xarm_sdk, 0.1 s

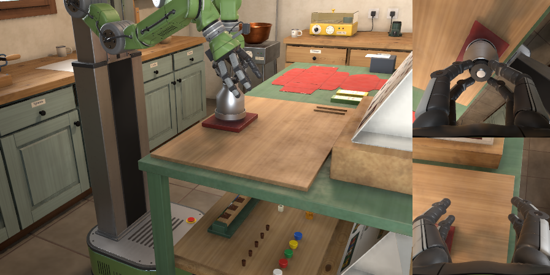R 557 -197 212, 56 10 -82, 17 -98 0, 110, tips 19 -63 146, 18 63 147, -18 63 147, -18 -63 147. L 411 -5 172, 0 0 -100, -86 -51 0, 25, tips 20 19 145, 18 -22 146, -18 -20 146, -18 20 146. Base. Camera 974 -1160 481, -46 80 -38, 87 49 -3
right.set_servo_cartesian([557.5, -197.0, 211.6, -179.9, -34.4, 9.9])
right.set_gripper_position(740)
right.move_thumb(18.8, -63.3, 146.3)
right.move_index(18.4, 62.5, 147.2)
right.move_middle(-18.4, 62.9, 147.2)
right.move_ring(-18.4, -63.1, 146.9)
left.set_servo_cartesian([410.7, -5.3, 172.0, -179.9, 0.2, -59.4])
left.set_gripper_position(169)
left.move_thumb(20.5, 19.2, 145.2)
left.move_index(18.4, -21.9, 146.4)
left.move_middle(-18.4, -19.6, 146.1)
left.move_ring(-18.4, 20.0, 146.3)
base.move(0.0, 0.0, 0.0)

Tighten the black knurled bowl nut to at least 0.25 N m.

right.set_servo_cartesian([557.7, -197.3, 211.5, -179.9, -34.4, 9.9])
right.set_gripper_position(742)
right.move_index(18.4, 62.8, 147.1)
right.move_middle(-18.4, 63.2, 147.1)
right.move_ring(-18.4, -63.7, 146.8)
left.set_servo_cartesian([413.7, -5.8, 188.4, -179.9, 0.3, -59.5])
left.set_gripper_position(301)
left.move_thumb(18.5, 31.2, 146.2)
left.move_index(18.4, -31.9, 146.4)
left.move_middle(-18.4, -33.6, 146.1)
left.move_ring(-18.4, 34.0, 146.3)
